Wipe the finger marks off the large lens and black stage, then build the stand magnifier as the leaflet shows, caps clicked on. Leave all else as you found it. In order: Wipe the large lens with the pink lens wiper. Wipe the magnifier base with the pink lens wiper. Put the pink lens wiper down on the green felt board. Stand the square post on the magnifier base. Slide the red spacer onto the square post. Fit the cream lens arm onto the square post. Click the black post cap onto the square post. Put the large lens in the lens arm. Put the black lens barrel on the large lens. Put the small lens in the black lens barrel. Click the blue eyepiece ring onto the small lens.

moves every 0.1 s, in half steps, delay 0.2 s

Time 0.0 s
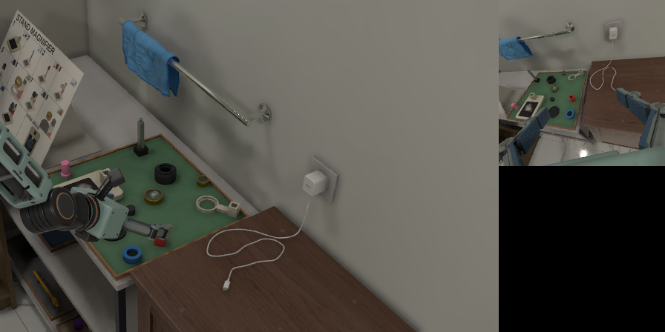C538 R467732503544559568584500446138e386619450

hold
B503503500
B510510500
B518518500
B524524500
B525525500
B521521500
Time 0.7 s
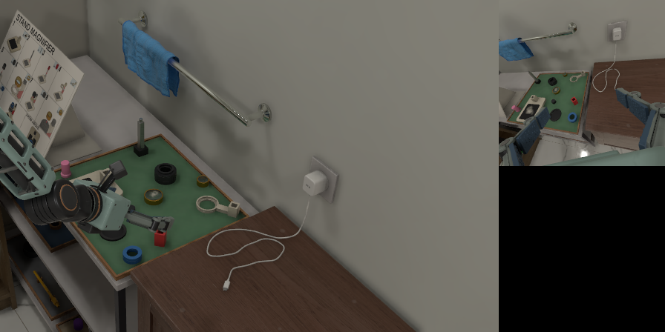C538 R467732511544559568584500446138e386619456

B513513500
hold
hold
hold
hold
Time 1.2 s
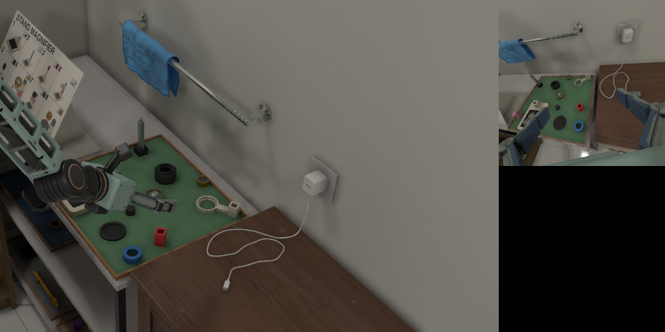C538 R468732522544559567584500446138e386619469

hold
hold
R498504501498500501500
R497516508495498504500
R490532519491496508500
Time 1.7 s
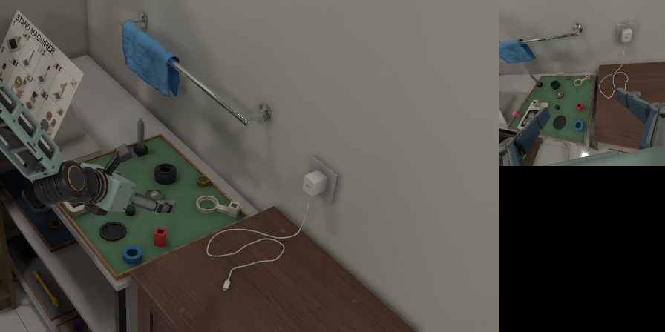C538 R468732521544559568584500446138e386619468

R482550529486494512500
R473564536481492514500
R466576543476490518500e550512515
R458582552473488518500e560516514
R452582558472488516500e564522519
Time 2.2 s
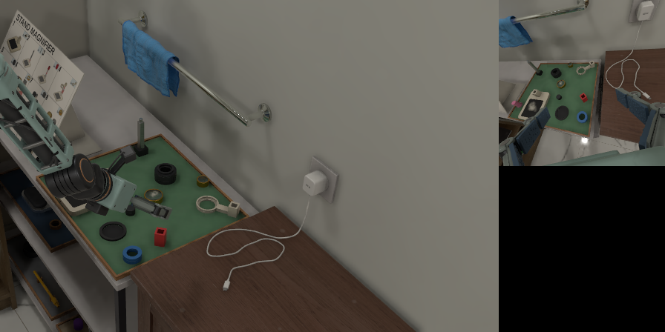C538 R463744528534571562587502450138e393620471

R444576564472486514500e565526523
R440566568474486510500e566530524
R437556574478488506500e568534526
R435542581481490503500e566538524
R435524583487492501500e562540523
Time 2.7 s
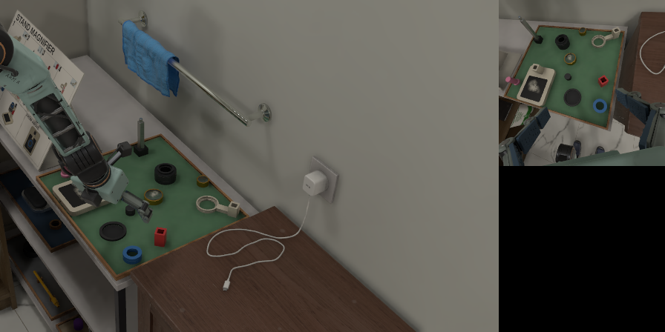C538 R449764545517588544592502460138e410627477

R437508584492494499500e558540521
R445494577496496498500e551540519
R447484573500498497500e546538516
R456476565503500497500e540534513
R464474556506502498500e532530509
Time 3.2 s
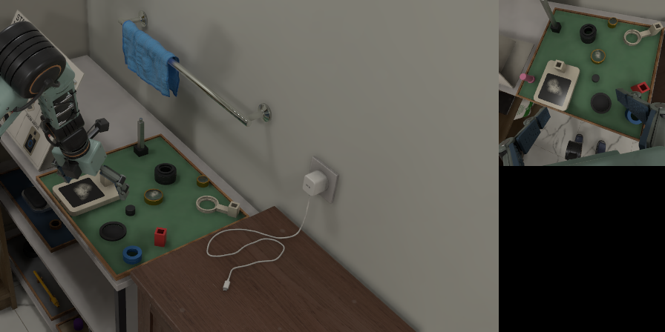C538 R432768567515592536594498465138e426638483

R473476542e525526507
R480482528504502499500e518518506
R489488518e511510501
hold
hold
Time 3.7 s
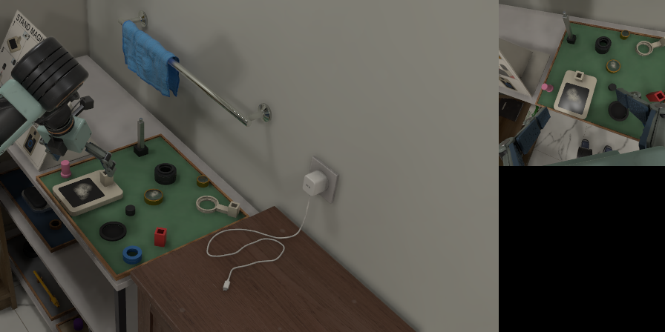C538 R424762579518590539593497463138e434645486

hold
R494504508503502500470
R486508520503502500460
R472518538504504499460
R461528553507504496460
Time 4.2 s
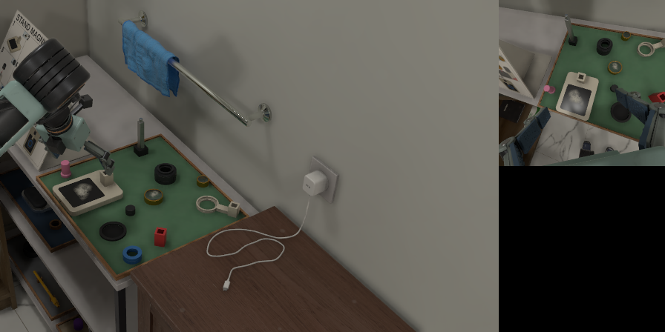C538 R423762581518590540593498463134e434646487

R450534567512504495460e503542580
R445534574513504497460e504554584
R448534569513502497460e499554575
R456528559513500497471
R469520543510498499500
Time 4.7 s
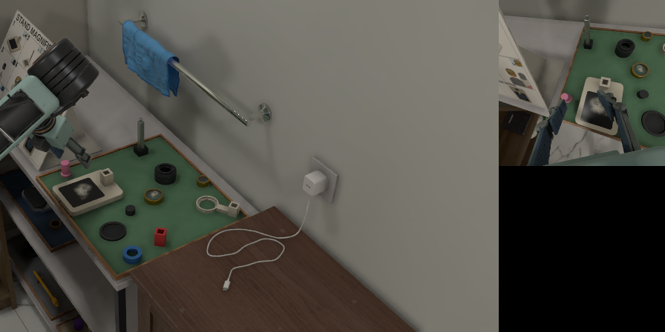C538 R412770597522586547591499459066e434655505

R480512528507498499500
R492506512
hold
hold
hold
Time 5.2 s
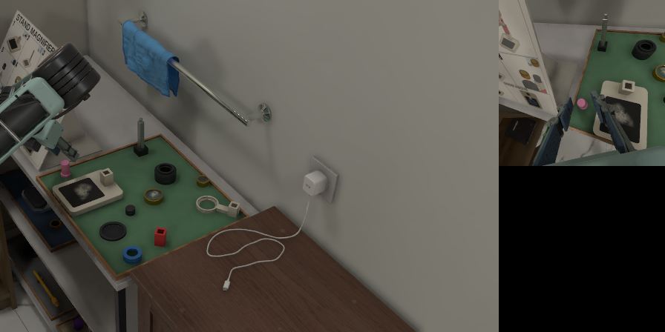C538 R405774606523582552592500460044e433663516

hold
hold
hold
R498506504500500500495
R497514508500500500491
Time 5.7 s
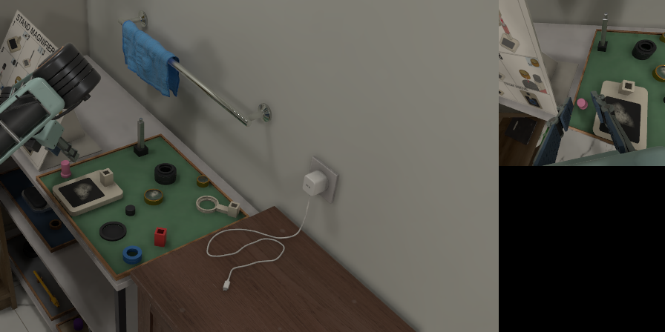C538 R405774605523582552592500460044e433663516

R495520510
R497520508500500500496
R497526505
R500534503500500500494
R500536500
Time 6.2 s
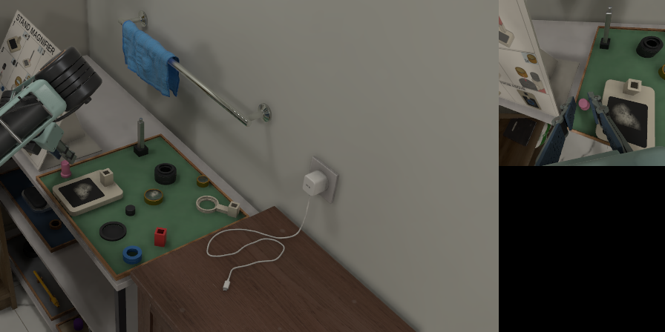C538 R405779607523582552592500460031e433666519

R500532500
R500524500
R500520500
R500512500
R499508498
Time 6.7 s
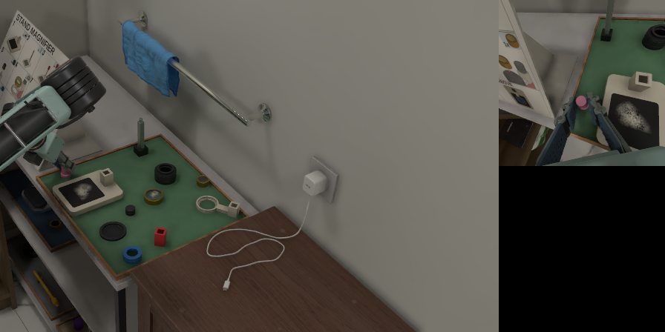C538 R405787608523582552592500460025e434673522

R500504500
hold
R500504500500500500490
R500504500501500502490
R500502500500500503490
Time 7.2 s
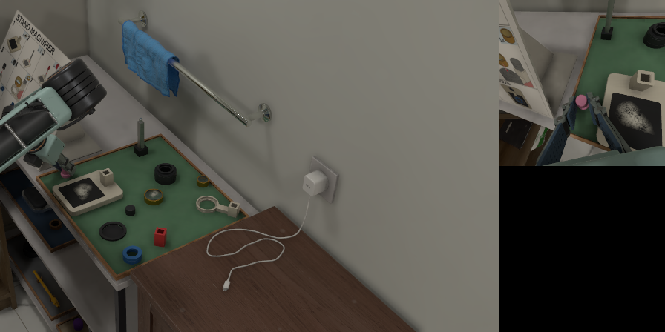C538 R404788608523582552592500460025e434674523

R500502500498500501500
hold
hold
R499492498
R500476500
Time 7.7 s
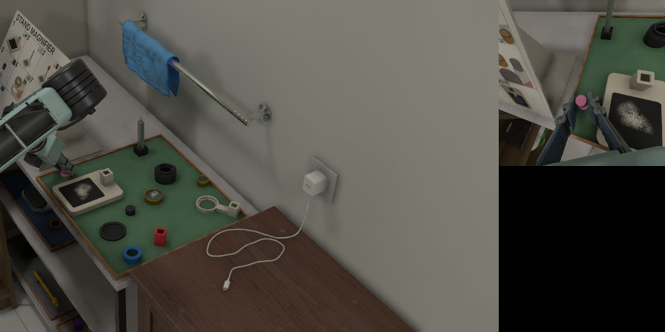C538 R405788608523582552592500460023e435674523

R507450499e500464476
R516432494
R542434485500504500500
R563446477500506500500
R581468472500508500500
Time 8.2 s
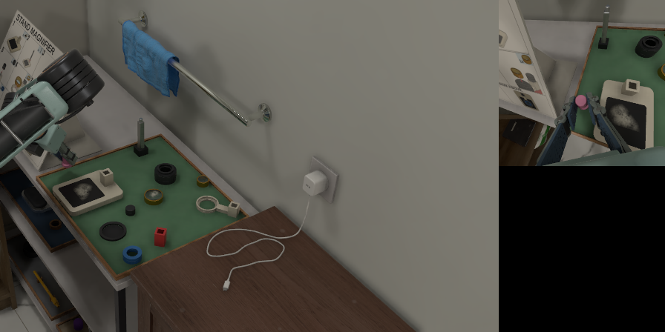C538 R407777607522582552592501460023e434667518

R590486467500510500500
R593498467500510500500e526492448
R592500468500508500500
R592502468500508500500
R592504468499510498500
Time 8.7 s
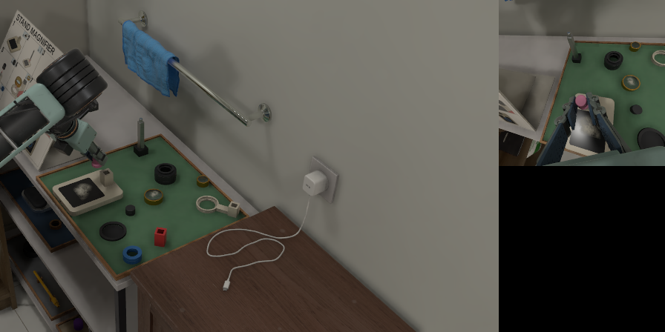C538 R430771598526582550588501452023e439658503

R580514470499510498500
R567524476
R541528486502504499500
R515526495
R502516499
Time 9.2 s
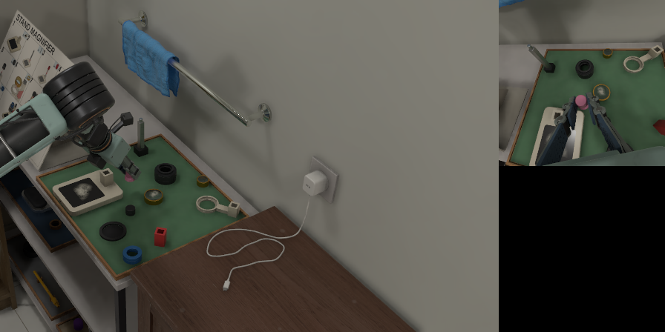C538 R451775591530582548585500447023e443659493

hold
hold
hold
hold
hold
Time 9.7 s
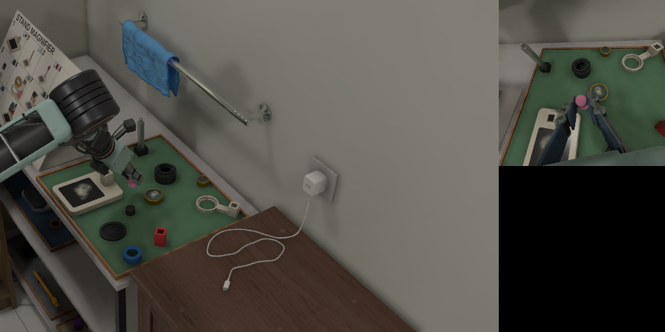C538 R452778590531582548584500446023e445662493

hold
R513504499
R528512499e512514492
R553522497e518522487
R564528495e518522487
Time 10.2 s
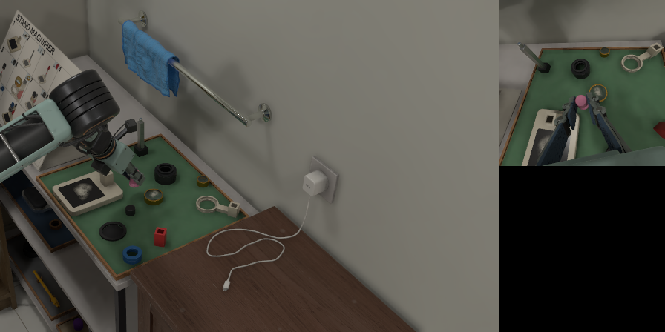C538 R453778590531582548584500446023e446662493

R550528496e516526494
R527528498500500500500e514526498
R520520499e510518499
R520514499
R508514509
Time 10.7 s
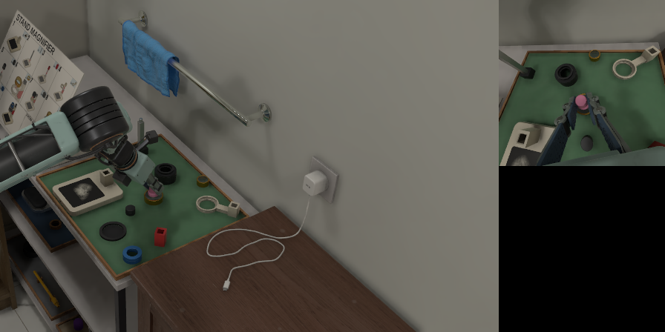C538 R465784590530582548584500446023e450668491

R492514515
R476514513
R470514499
R476514484
R489514472
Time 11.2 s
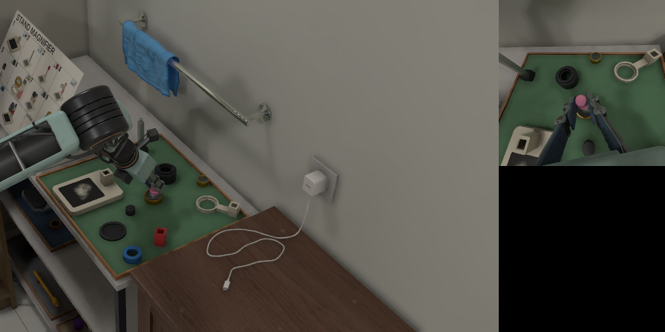C538 R465784592531582548584500446023e450669493

R506514473
R520514483
R526514499
R520514514
R507514523
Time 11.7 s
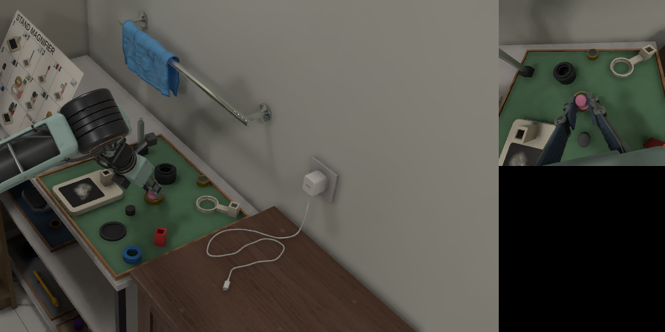C538 R465784588531582549584500446023e450668490

R488514523
R476514513
R470514499
R477514483
R488514474
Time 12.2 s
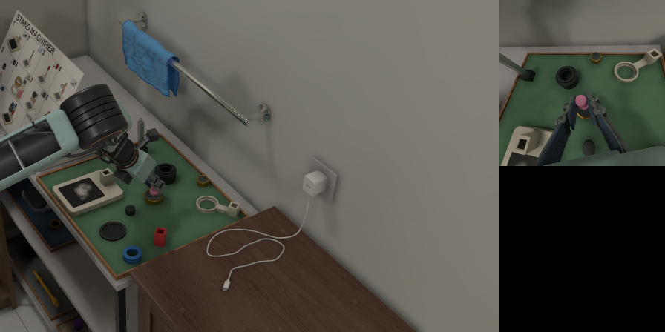C538 R465784592532582548584500446023e449669494

R506514473
R521514482
R527514498
R520514514
R504514523
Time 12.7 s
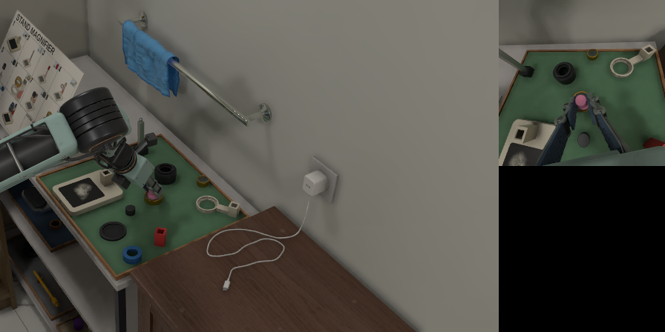C538 R465784587531582549584500446023e450668490

R488514523
R475514514
R470514499e506512500
R477514483e509510486
R490514474
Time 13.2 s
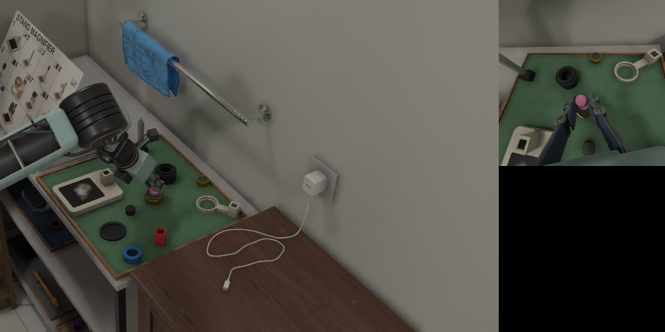C538 R465784592531582548584500446023e449668494

R506514473
R520514483
R526514499
R520514514
R504514523
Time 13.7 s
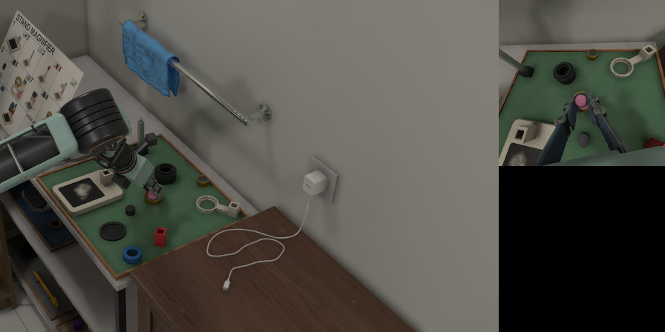C538 R465784588531582549584500446023e450668490

R488514523
R476514513
R470514499
R477514483
R489514472
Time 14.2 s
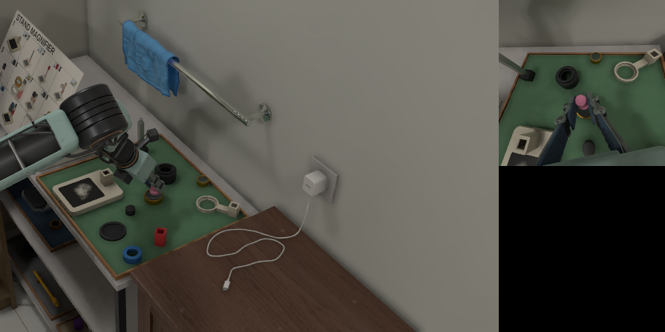C538 R465784592532582548584500446023e449669494

R506514473
R520514483
R526514499
R520514514
R505514524
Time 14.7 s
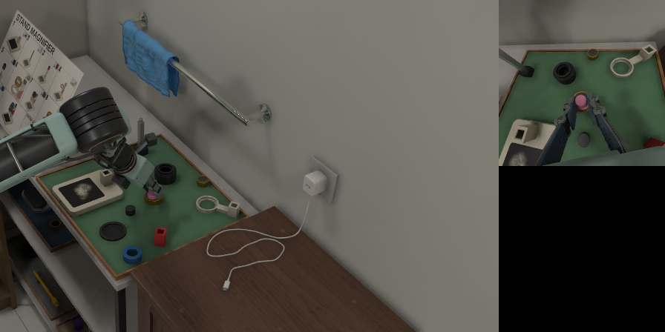C538 R465784588531582549584500446023e450668490

R488514523
R476514513
R470514499
R477514483
R489514472
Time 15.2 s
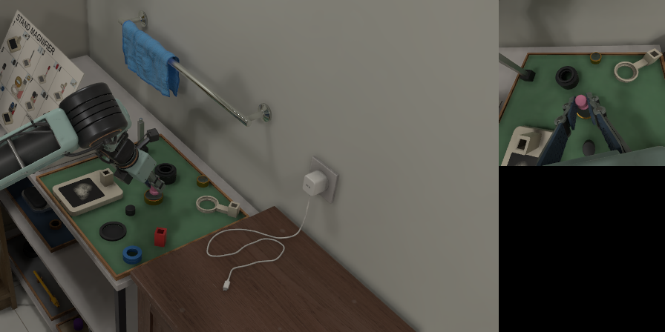C538 R465784592532582548584500446023e449668494

R506514473
R520514483
R526514499
R523514512
R513514512
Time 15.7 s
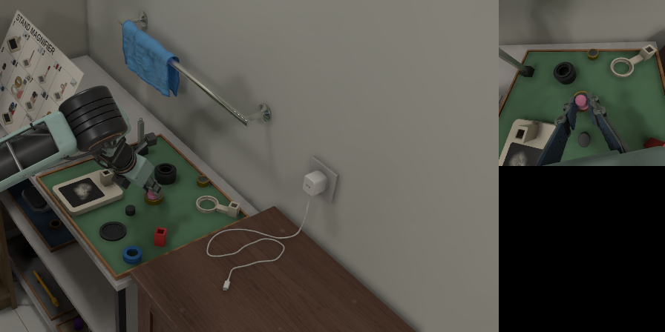C538 R465784587531582549584500446023e450668490

hold
hold
hold
R500502500
R500488500
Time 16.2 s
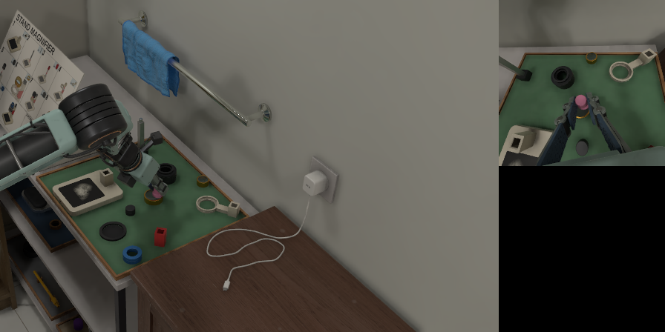C538 R468784589531582549584500446023e449668492

R496464501e485470495
R486442502
R462440499
R434452497
R415472497
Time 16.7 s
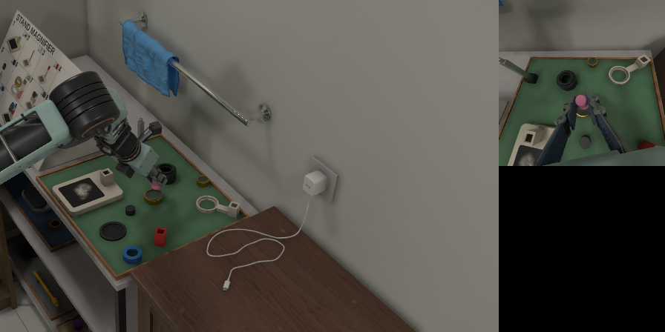C538 R466776589531582548584500446023e446662491

R408490498
R404500499500498500500
R405504498
R405512498
R414526495e503524537
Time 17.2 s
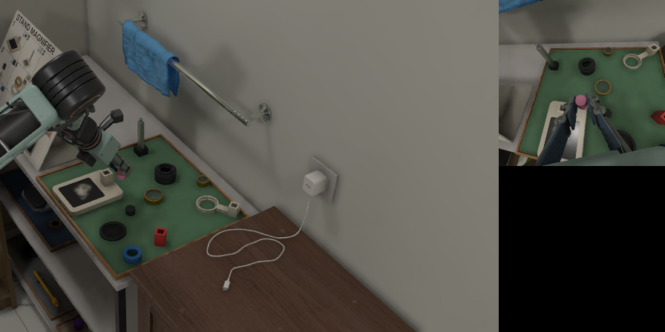C538 R442771589530582548585500447023e439654493

R439548497e517546538
R467564499
R487556501
R496536501
R500516500
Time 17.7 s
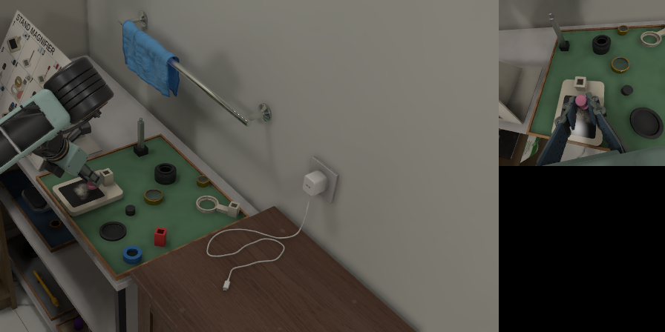C538 R425782588530582548585500447023e441662503

R500508497498498501500
hold
hold
R484510522
R468512539
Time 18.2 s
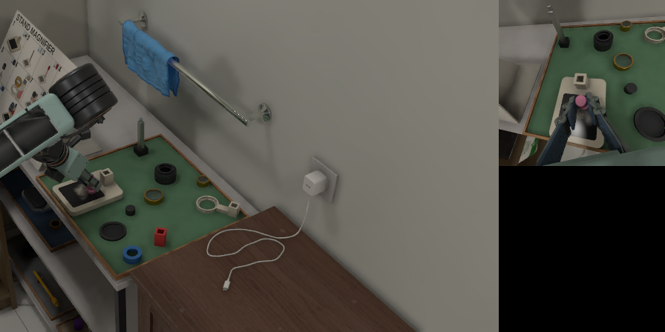C538 R425784588530582549585500447022e443666504

R454512532
R451512505
R461512476
R479512455
R508512445
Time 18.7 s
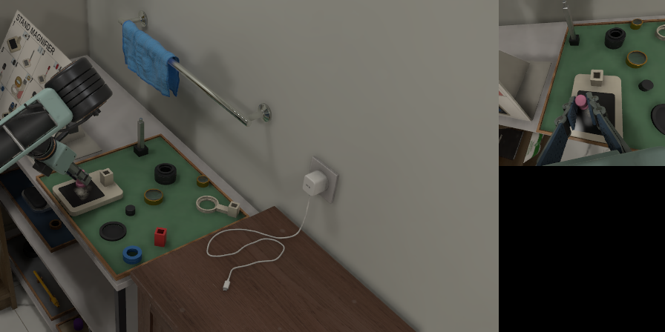C538 R416784593531582549585500447022e439667512

R531512447
R545512463
R549512486e518502469
R538512520e510510494
R521512543
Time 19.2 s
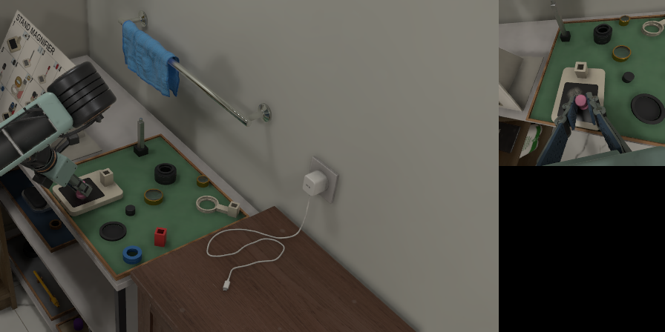C538 R421784582530582549585500448022e442665504

R493512553
R471512549
R457512530
R451512505
R462512478
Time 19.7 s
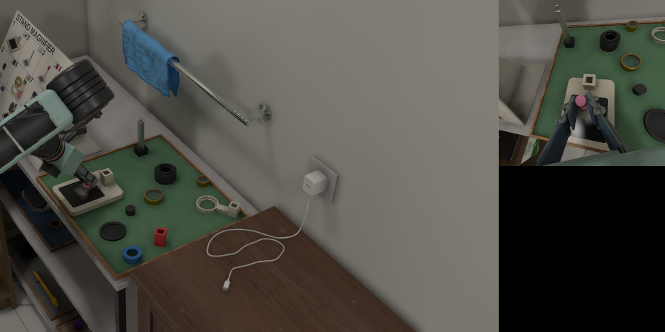C538 R421784593530582549585500447022e441666509

R480512456498500504490
R507512444
R529512445
R544512465
R549512489
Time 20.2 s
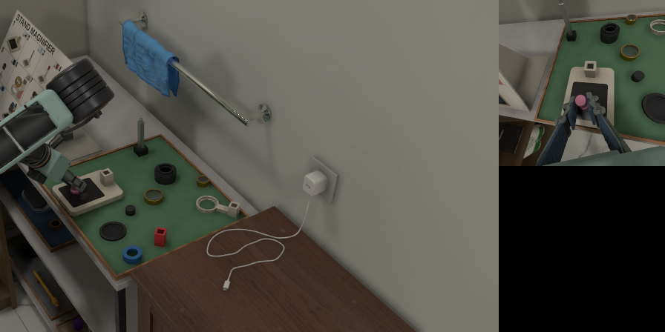C538 R416784585530581550585501448022e440666509

R538512520
R521514543
R495514552
R471514549
R457512530500500500500e489524539
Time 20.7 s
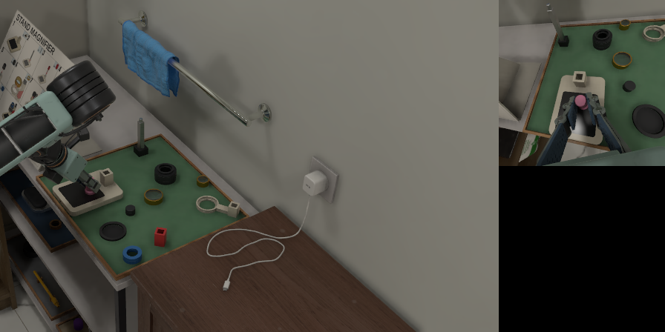C538 R425784588530582549585501447022e442665505

R453512507
R463512476
R480512456
R508512445
R532512448
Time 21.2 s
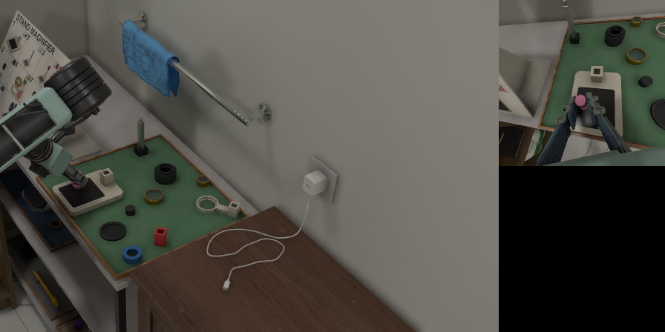C538 R415784591530581550585501447022e439667512

R545512463
R545512488
R533512516
R516512539
R491514550
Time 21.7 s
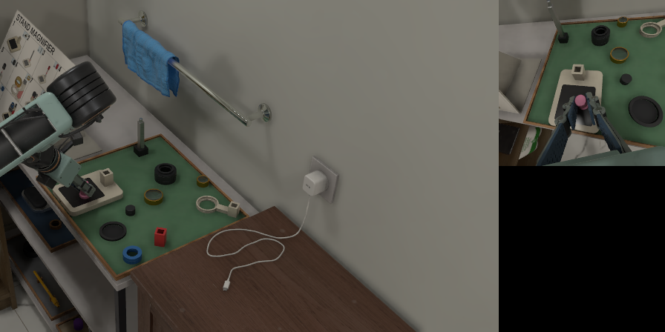C538 R423784583530582549585501447022e442664503

R471514549
R462514533
R462514512
R474512483
R491512460
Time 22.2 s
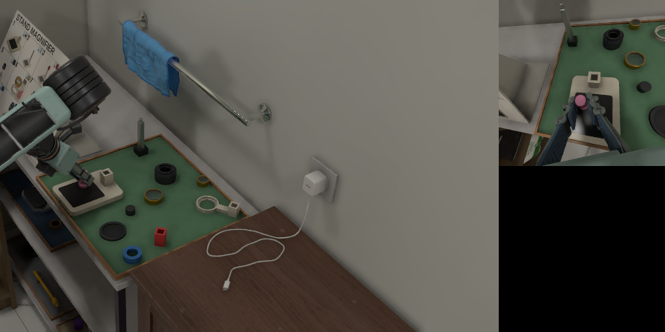C538 R418784594530582549585500447022e439666511

R515512447e522500468
R531512447e524496458
R537512460e520498462
R535512483
R523512512
